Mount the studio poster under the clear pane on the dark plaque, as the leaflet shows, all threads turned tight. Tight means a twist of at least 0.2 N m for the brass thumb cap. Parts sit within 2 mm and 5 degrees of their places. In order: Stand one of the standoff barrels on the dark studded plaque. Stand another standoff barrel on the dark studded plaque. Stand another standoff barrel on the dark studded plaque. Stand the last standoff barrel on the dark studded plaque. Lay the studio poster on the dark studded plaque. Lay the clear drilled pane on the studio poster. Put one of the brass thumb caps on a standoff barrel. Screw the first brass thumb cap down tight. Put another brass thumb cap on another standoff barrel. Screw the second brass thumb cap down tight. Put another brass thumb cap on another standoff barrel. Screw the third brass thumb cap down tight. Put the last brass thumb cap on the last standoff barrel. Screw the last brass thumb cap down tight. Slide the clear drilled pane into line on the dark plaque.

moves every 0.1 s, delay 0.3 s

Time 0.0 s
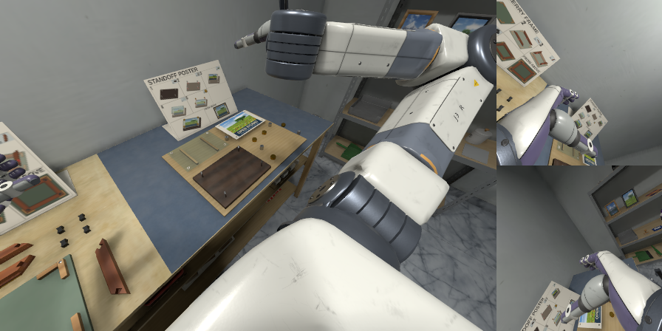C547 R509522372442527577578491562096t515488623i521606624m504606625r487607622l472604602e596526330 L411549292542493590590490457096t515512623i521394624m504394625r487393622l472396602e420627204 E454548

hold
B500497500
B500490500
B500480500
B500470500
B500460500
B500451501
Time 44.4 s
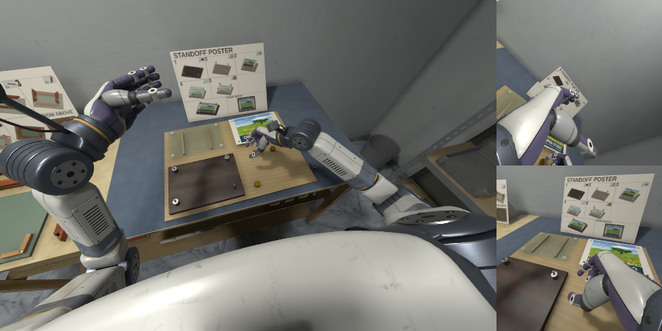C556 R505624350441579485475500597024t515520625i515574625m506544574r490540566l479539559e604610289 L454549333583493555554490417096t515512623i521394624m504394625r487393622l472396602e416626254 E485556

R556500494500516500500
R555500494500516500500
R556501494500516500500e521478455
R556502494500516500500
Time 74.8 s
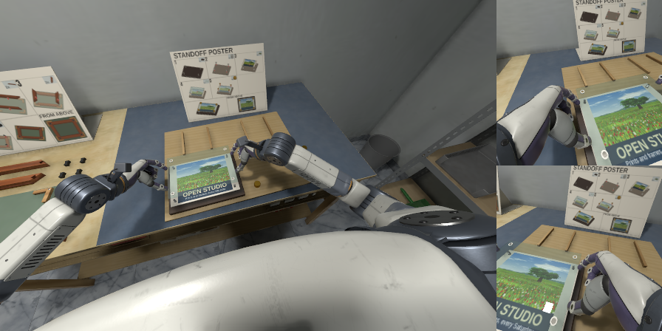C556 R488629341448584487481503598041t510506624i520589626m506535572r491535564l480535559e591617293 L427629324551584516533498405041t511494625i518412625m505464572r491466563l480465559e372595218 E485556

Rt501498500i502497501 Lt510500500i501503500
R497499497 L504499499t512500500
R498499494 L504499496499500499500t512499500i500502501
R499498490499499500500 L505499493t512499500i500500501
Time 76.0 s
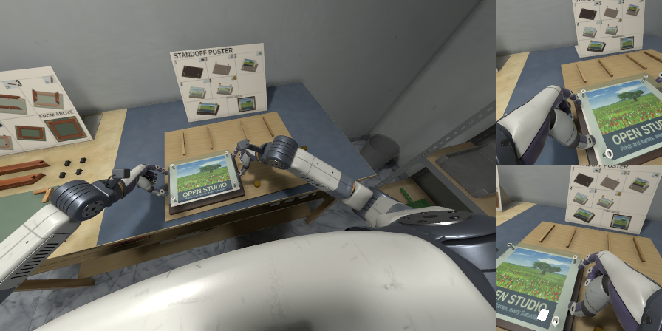C556 R490630337449585485481505598041t509506623i519590625m506535572r491535564l480535559e593617291 L428630319552584514532496405043t518496625i521414626m505464572r491466563l480465559e371593215 E485556

R496504498 L503504501
R496504498 L503505501
R497505497 L503505501
R497506497 L503505501t501497500i500498499
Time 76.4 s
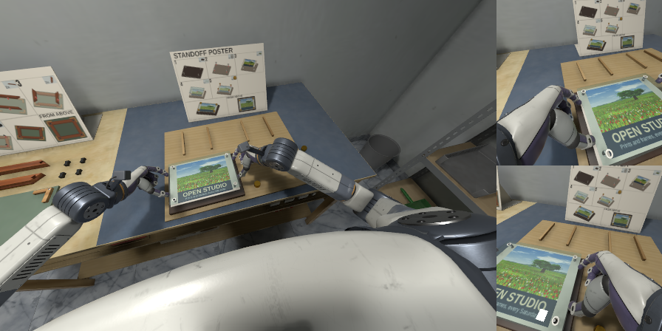C556 R490631336449585485481505598041t509506623i519590625m506535572r491535564l480535559e593618290 L428632318552584513532495405043t518496625i521414626m505464572r491466563l480465559e371593215 E485556

Lt498496500i501496498
L503503501t496496500i501495498
Rt503501501
Rt502503502i502497501 Lt498498500
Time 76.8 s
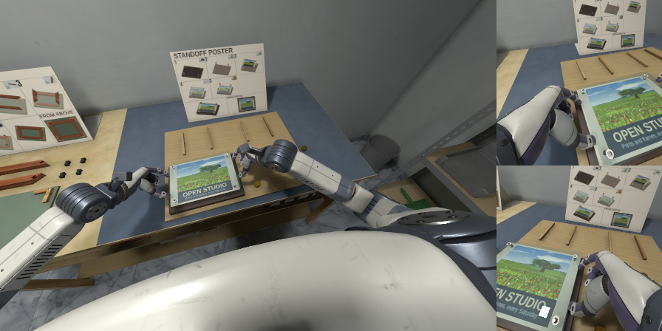C556 R490633337448584486481505598041t509506623i520590625m506535572r491535564l480535559e593618289 L428633318553584513532495405043t518497625i521413626m505464572r491466563l480465559e371594215 E485556

Lt498498500i501500501
Rt502503501i502496500 Lt501499500i501503502
Ri502497500 Lt505500500i501508503
Rt502501500i502499500 Lt509500500
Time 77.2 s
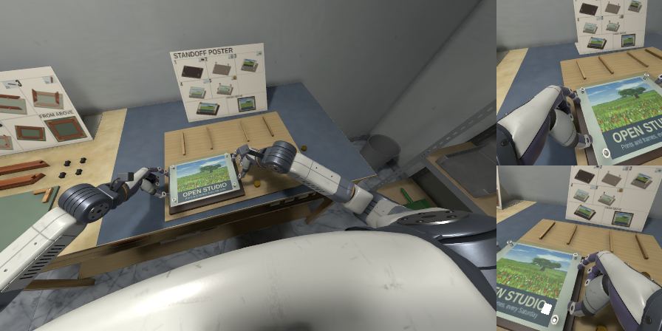C556 R490633336448584485481505598041t510506624i520589625m506535572r491535564l480535559e593618289 L428634318553584513533495406042t513493625i521409624m505464572r491466563l480465559e372595215 E485556

Rt501498499 L502501500500501500500t511500500i501510502
Rt501497499i501501500 Lt512499499i501510500
Lt512498499i500506499
Rt501499500i501501500 Li500498498
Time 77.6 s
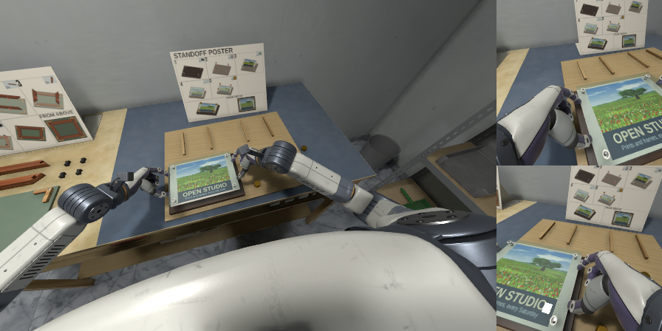C556 R490633336448584485481505598039t511507625i521587626m506535572r491535564l480535559e593618289 L428634319552584514533495406041t514493625i521411626m505464572r491466563l480465559e372595215 E485556

Lt506498500i499492497
R500500500500500500500i502499500 L500500500500500500500t501498500i499492497
Lt497498500i498490497
Ri502498500 Lt494497500i499498500
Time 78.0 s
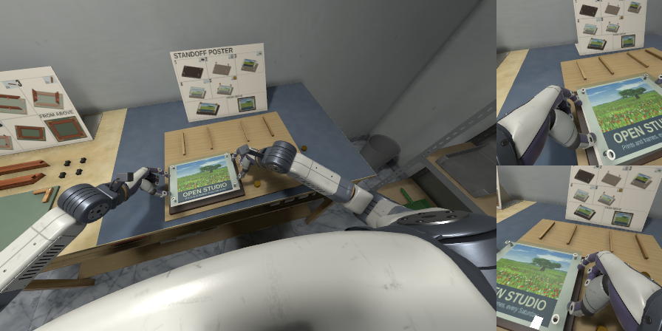C556 R490633336448584486481505598042t511505624i521589625m506535572r491535564l480535559e593618289 L428634319552584514532495406039t523494624i522416626m505464572r491466563l480465559e372594215 E485556

Rt503500500i501497500 Lt492498500i500502502
Rt504500500i500497500 Lt493498500i501505502
Ri498496500 Lt496499500
Ri498498501 Lt500499500i502506501
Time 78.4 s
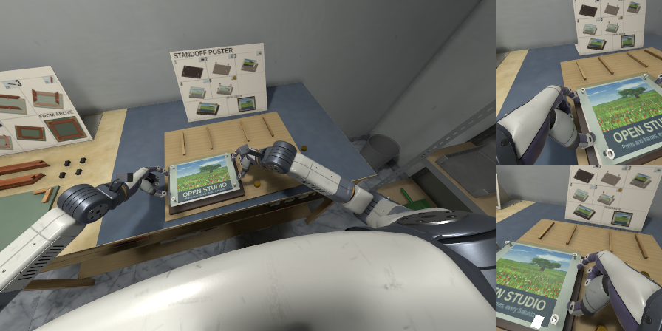C556 R490634336448584486481505598042t511505624i522589625m506535572r491535564l480535559e593618289 L428634319552584514532496405042t519492624i520406623m505464572r491466563l480465559e371594214 E485556

Rt502502501i498499501 L499500501t499500500i503507502
Rt502503501i498501500 Li503508502
Rt502505501i499504499 Lt498500500
Rt502505501i500502499 Li501503500
